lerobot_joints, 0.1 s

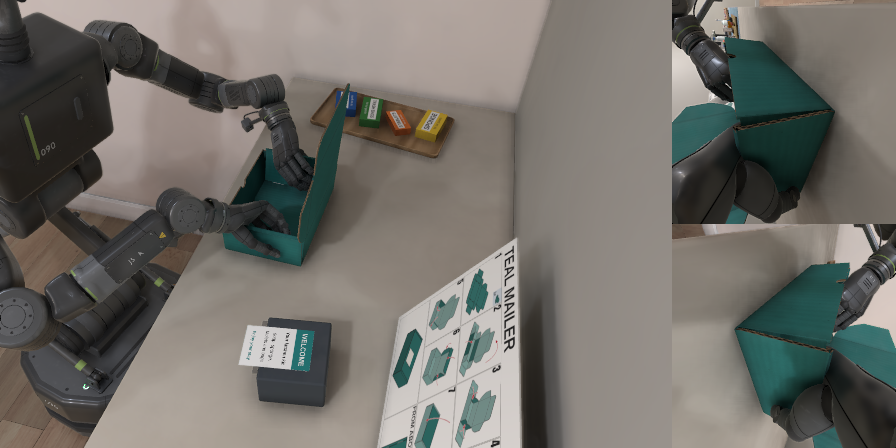R joints 68 22 -67 102 44 -52 -47, 559 56 833, 78 9 -62, -19 97 -11, 5, tips 15 32 123, 21 52 125, 4 52 125, -13 50 121, -28 51 109. L joints 18 45 -1 122 59 -64 -71, 512 284 827, 73 19 -66, -21 98 6, 33, tips 14 -25 123, 20 -74 125, 4 -71 125, -12 -70 122, -28 -72 109. Torso joints 189. Base. Camera 977 -588 1674, -29 64 -71, 89 45 4
{"right_j1.pos": 68.0, "right_j2.pos": 22.5, "right_j3.pos": -67.2, "right_j4.pos": 102.4, "right_j5.pos": 44.1, "right_j6.pos": -51.8, "right_j7.pos": -46.9, "right_grip.pos": 5, "right_thumb_x.pos": 14.6, "right_thumb_y.pos": 32.1, "right_thumb_z.pos": 123.2, "right_index_x.pos": 21.3, "right_index_y.pos": 52.3, "right_index_z.pos": 124.6, "right_middle_x.pos": 4.2, "right_middle_y.pos": 51.5, "right_middle_z.pos": 124.9, "right_ring_x.pos": -12.7, "right_ring_y.pos": 50.2, "right_ring_z.pos": 121.1, "right_little_x.pos": -27.9, "right_little_y.pos": 50.6, "right_little_z.pos": 109.3, "left_j1.pos": 18.0, "left_j2.pos": 44.8, "left_j3.pos": -1.2, "left_j4.pos": 121.5, "left_j5.pos": 58.6, "left_j6.pos": -63.8, "left_j7.pos": -70.5, "left_grip.pos": 34, "left_thumb_x.pos": 14.4, "left_thumb_y.pos": -24.5, "left_thumb_z.pos": 123.4, "left_index_x.pos": 20.2, "left_index_y.pos": -74.1, "left_index_z.pos": 125.1, "left_middle_x.pos": 3.9, "left_middle_y.pos": -70.7, "left_middle_z.pos": 124.8, "left_ring_x.pos": -12.2, "left_ring_y.pos": -69.8, "left_ring_z.pos": 121.6, "left_little_x.pos": -28.1, "left_little_y.pos": -71.8, "left_little_z.pos": 108.9, "t1.pos": 189.0, "forward.pos": 0.0, "left.pos": 0.0, "turn_left.pos": 0.0}

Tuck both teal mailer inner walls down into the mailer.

{"right_j1.pos": 67.2, "right_j2.pos": 22.8, "right_j3.pos": -67.5, "right_j4.pos": 102.7, "right_j5.pos": 42.7, "right_j6.pos": -51.0, "right_j7.pos": -46.8, "right_grip.pos": 0, "right_thumb_x.pos": 16.8, "right_thumb_y.pos": 46.3, "right_thumb_z.pos": 119.1, "right_index_x.pos": 20.3, "right_index_y.pos": 45.1, "right_index_z.pos": 121.4, "right_middle_x.pos": 4.6, "right_middle_y.pos": 47.4, "right_middle_z.pos": 122.6, "right_ring_x.pos": -12.0, "right_ring_y.pos": 48.8, "right_ring_z.pos": 120.6, "right_little_x.pos": -27.8, "right_little_y.pos": 50.5, "right_little_z.pos": 109.3, "left_j1.pos": 13.9, "left_j2.pos": 43.2, "left_j3.pos": -0.8, "left_j4.pos": 120.9, "left_j5.pos": 56.8, "left_j6.pos": -58.3, "left_j7.pos": -75.1, "left_grip.pos": 39, "left_thumb_x.pos": 14.8, "left_thumb_y.pos": -20.4, "left_thumb_z.pos": 124.4, "left_index_x.pos": 21.2, "left_index_y.pos": -72.4, "left_index_z.pos": 125.3, "left_middle_x.pos": 3.9, "left_middle_y.pos": -71.5, "left_middle_z.pos": 124.8, "left_ring_x.pos": -12.2, "left_ring_y.pos": -72.4, "left_ring_z.pos": 121.5, "left_little_x.pos": -28.0, "left_little_y.pos": -74.1, "left_little_z.pos": 108.9, "t1.pos": 187.2, "forward.pos": 0.0, "left.pos": -0.1, "turn_left.pos": 0.0}
